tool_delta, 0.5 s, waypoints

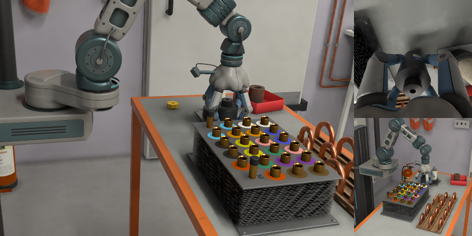R 165 471 1174, 0 100 0, 64 0 77, 59, tips 0 -40 157, 39 0 157, 0 39 157, -39 0 157. Base. Camera 531, 2 38 93, 100 -6 0

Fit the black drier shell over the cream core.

R502502453500500485485t500524492i467500486m500468486r533500486 B500500500
